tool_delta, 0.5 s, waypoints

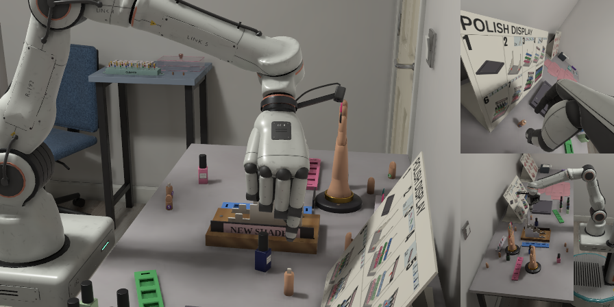R 102 490 1028, 0 100 1, -6 1 -100, 25, tips 21 34 177, 22 99 179, 9 62 105, -14 57 93, -31 56 84. Base. Camera 627, 0 33 94, 100 1 0

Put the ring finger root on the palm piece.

R500518563499501506499t500500500i500500500m500500500r500501499l500500500 B500500500
